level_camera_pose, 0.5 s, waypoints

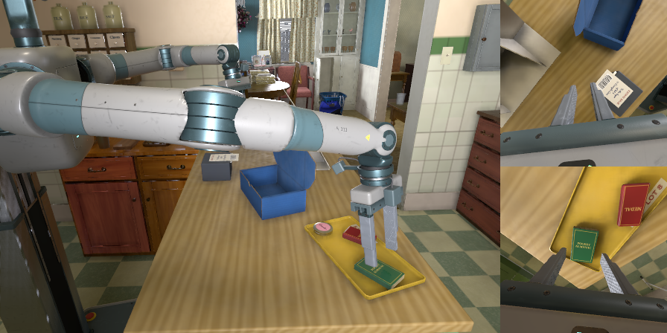R 281 459 576, 13 98 -16, 78 0 63, 75. L -38 316 1220, 19 97 -17, -67 0 -74, 30. Base. Camera 523, -1 39 92, 100 3 0
R570615394513598484578500563075 L490579555519597483433500426030 B500500500

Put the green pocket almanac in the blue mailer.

R570625394514598484578500563075
